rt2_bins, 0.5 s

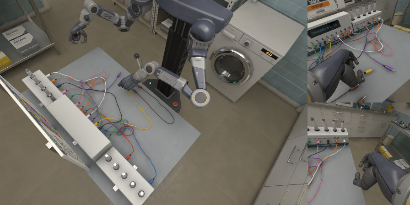R 441 -399 131, 24 35 -91, 82 -58 0, 10, tips 17 29 107, 17 65 108, 7 44 74, -10 41 66, -21 39 60. L 409 -14 68, -8 -41 -91, -98 20 0, 10, tips 18 -29 106, 17 -65 108, 6 -43 74, -10 -40 66, -21 -40 59. Base. Camera 804 471 982, -41 -26 -88, -68 73 10

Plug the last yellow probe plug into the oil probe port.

0 128 128 128 128 128 128 228 128 128 128 128 128 128 128 128 128 128 128 128 128 128 128 121 107 90 128 128 130 218 128 129 128 128 127 128 128 128 128 128 128 128 128 128 128 128 128 128
